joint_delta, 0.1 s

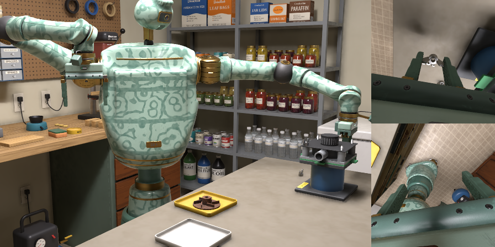R joints 145 54 -123 124 -93 101 -151, 362 -242 332, 0 0 -100, 0 -100 0, 110. L joints 84 88 -101 58 -103 85 -13, 313 719 104, 0 0 -100, 68 -73 0, 39. Torso joints 373. Base. Camera 1687 -214 493, -96 21 -18, 22 98 0

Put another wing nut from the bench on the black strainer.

L564503559525377635520494 B500500500
